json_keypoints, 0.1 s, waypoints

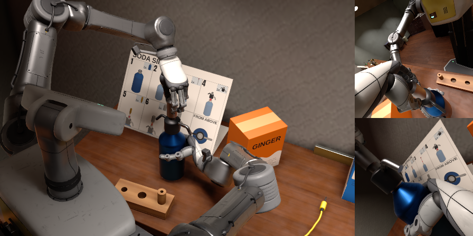R 573 270 127, -59 79 -18, 80 60 0, 71, tips 11 5 133, 25 95 135, 8 89 137, -10 95 132. L 584 256 311, 2 -2 -100, 28 96 -2, 39, tips 14 -23 134, 26 -77 136, 6 -78 135, -11 -44 71. Base. Camera -215 -567 1212, 54 54 -64, 72 -69 3
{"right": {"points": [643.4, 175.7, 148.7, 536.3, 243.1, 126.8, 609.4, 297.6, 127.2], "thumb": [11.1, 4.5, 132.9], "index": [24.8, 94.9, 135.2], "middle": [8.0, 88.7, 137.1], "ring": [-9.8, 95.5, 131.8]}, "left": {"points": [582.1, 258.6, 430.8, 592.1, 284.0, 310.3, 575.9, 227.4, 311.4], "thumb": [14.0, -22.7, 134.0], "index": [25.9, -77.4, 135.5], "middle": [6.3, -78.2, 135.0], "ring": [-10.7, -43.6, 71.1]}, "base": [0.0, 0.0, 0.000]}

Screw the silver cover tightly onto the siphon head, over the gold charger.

{"right": {"points": [643.3, 175.7, 152.6, 542.3, 247.1, 128.8, 604.0, 293.1, 129.2], "thumb": [1.9, 31.1, 130.0], "index": [24.0, 73.9, 135.8], "middle": [7.2, 67.8, 131.4], "ring": [-9.6, 90.0, 131.8]}, "left": {"points": [581.5, 256.7, 431.0, 590.4, 277.2, 310.6, 576.7, 230.7, 311.5], "thumb": [15.0, -26.6, 134.0], "index": [25.9, -70.0, 135.5], "middle": [6.8, -73.1, 135.0], "ring": [-10.7, -43.6, 71.2]}, "base": [0.0, 0.1, 0.000]}
